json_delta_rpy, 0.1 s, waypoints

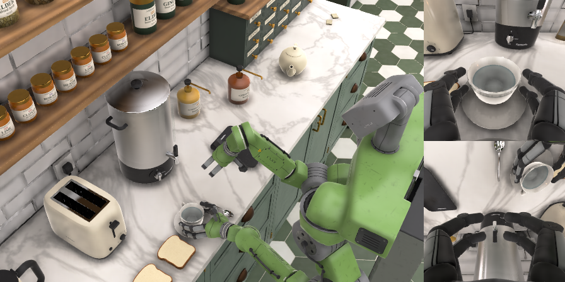R 561 -44 217, 47 -4 -88, 8 100 0, 31, tips 18 -23 130, 18 23 130, -18 23 131, -18 -23 130. L 560 86 50, 93 -9 -34, -10 -100 0, 100, tips 18 57 146, 18 -59 147, -18 -57 147, -18 57 147. Camera -60 934 1526, 38 -59 -72, -84 -54 0

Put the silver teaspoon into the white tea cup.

{"right": {"position": {"x": -0.1, "y": 0.4, "z": -0.1}, "rotation": {"roll": 0.0, "pitch": -0.1, "yaw": 0.4}, "grip": 0.25, "index": {"index_x": 0.0, "index_y": 0.5, "index_z": 0.4}, "middle": {"middle_x": 0.0, "middle_y": 0.2, "middle_z": 0.1}, "ring": {"ring_x": 0.0, "ring_y": -0.2, "ring_z": 0.1}}, "left": {"position": {"x": -0.1, "y": 0.1, "z": -0.1}, "rotation": {"roll": 0.0, "pitch": -0.2, "yaw": 0.3}, "grip": 0.77, "thumb": {"thumb_x": 0.0, "thumb_y": -0.6, "thumb_z": 0.0}, "index": {"index_x": 0.0, "index_y": 2.1, "index_z": 0.0}, "middle": {"middle_x": 0.0, "middle_y": 0.2, "middle_z": 0.1}, "ring": {"ring_x": 0.0, "ring_y": 0.4, "ring_z": -0.1}}}
